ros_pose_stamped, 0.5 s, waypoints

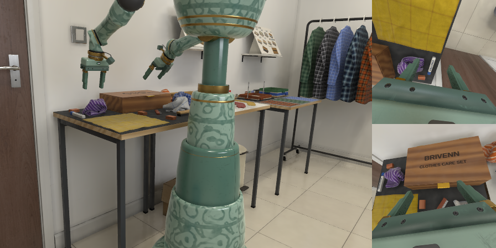R 479 -100 992, 67 10 -74, 14 -99 -1, 110. L 463 264 960, 21 0 -98, -1 100 0, 70. Base. Camera -699 949 1094, 65 -73 -22, -74 -67 4
right_pose: {position: {x: 0.4789, y: -0.0995, z: 0.9919}, orientation: {x: -0.929, y: -0.066, z: -0.362, w: 0.031}}
right_gripper: {position: 0.1100}
left_pose: {position: {x: 0.4634, y: 0.2637, z: 0.9601}, orientation: {x: -0.004, y: 0.995, z: 0.002, w: 0.104}}
left_gripper: {position: 0.0700}
base: {forward: 0.0000, left: 0.0000, turn_left: 0.000}

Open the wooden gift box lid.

right_pose: {position: {x: 0.4546, y: -0.1182, z: 0.9670}, orientation: {x: -0.953, y: -0.006, z: -0.302, w: 0.004}}
left_pose: {position: {x: 0.4635, y: 0.2636, z: 0.9600}, orientation: {x: -0.004, y: 0.995, z: 0.002, w: 0.104}}
base: {forward: -0.0002, left: 0.0003, turn_left: 0.000}
